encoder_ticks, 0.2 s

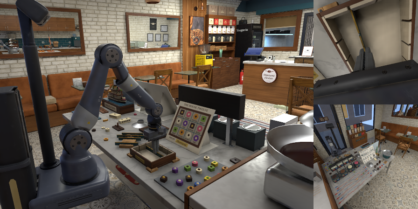R joints -6 32 105 0 43 84, 437 39 34, 0 0 -100, -98 -21 0, 2. Torso joints 445. Base. Camera 19 -913 561, 40 88 -26, 91 -42 -3
1979,2417,3237,2044,2534,3005,2,445,0,0,2048

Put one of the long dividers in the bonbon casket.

1980,2420,3239,2044,2530,3004,3,445,0,0,2048
